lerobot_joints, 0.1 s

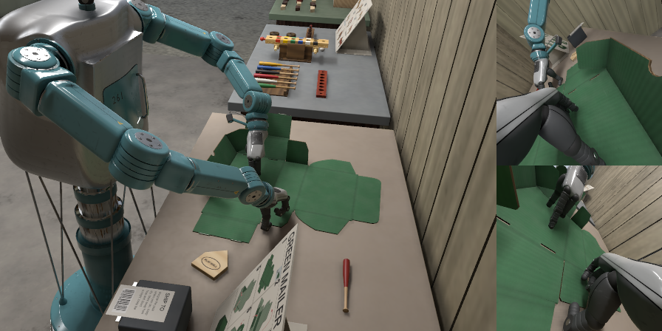R joints 78 24 -106 68 101 -18 -33, 570 -62 0, 14 6 -99, 44 89 12, 30, tips 14 16 107, 16 77 108, 6 44 75. L joints 64 42 -85 92 84 -40 -33, 467 123 13, 1 -1 -100, -28 96 -1, 68, tips 16 12 123, 14 -99 126, 6 -43 72. Torso joints 305. Base. Camera 685 -1021 777, -17 83 -53, 98 22 3
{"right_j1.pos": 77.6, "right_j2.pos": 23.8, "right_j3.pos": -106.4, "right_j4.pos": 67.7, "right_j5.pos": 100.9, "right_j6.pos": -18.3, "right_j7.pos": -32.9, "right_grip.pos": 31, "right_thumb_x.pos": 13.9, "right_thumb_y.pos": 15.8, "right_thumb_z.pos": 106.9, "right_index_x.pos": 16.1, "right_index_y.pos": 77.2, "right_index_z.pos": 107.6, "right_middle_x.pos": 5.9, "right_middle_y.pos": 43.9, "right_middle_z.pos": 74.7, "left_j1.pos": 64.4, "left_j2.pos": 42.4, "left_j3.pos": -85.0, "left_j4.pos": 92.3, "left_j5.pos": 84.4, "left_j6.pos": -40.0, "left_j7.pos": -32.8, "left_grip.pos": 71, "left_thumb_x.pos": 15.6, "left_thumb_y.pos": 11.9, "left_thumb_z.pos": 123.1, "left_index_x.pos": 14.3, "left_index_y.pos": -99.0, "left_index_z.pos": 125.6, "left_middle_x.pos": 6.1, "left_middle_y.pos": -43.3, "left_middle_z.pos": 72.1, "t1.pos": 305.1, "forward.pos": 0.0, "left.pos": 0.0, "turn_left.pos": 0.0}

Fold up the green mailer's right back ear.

{"right_j1.pos": 79.4, "right_j2.pos": 23.4, "right_j3.pos": -108.1, "right_j4.pos": 69.1, "right_j5.pos": 99.1, "right_j6.pos": -17.6, "right_j7.pos": -28.2, "right_grip.pos": 30, "right_thumb_x.pos": 17.0, "right_thumb_y.pos": 17.0, "right_thumb_z.pos": 106.8, "right_index_x.pos": 16.1, "right_index_y.pos": 77.3, "right_index_z.pos": 107.7, "right_middle_x.pos": 5.8, "right_middle_y.pos": 43.9, "right_middle_z.pos": 74.7, "left_j1.pos": 63.3, "left_j2.pos": 41.9, "left_j3.pos": -85.4, "left_j4.pos": 90.6, "left_j5.pos": 84.9, "left_j6.pos": -39.6, "left_j7.pos": -34.3, "left_grip.pos": 55, "left_thumb_x.pos": 15.6, "left_thumb_y.pos": 7.2, "left_thumb_z.pos": 124.5, "left_index_x.pos": 15.0, "left_index_y.pos": -99.9, "left_index_z.pos": 125.2, "left_middle_x.pos": 6.1, "left_middle_y.pos": -43.3, "left_middle_z.pos": 71.6, "t1.pos": 304.3, "forward.pos": 0.0, "left.pos": 0.0, "turn_left.pos": 0.0}
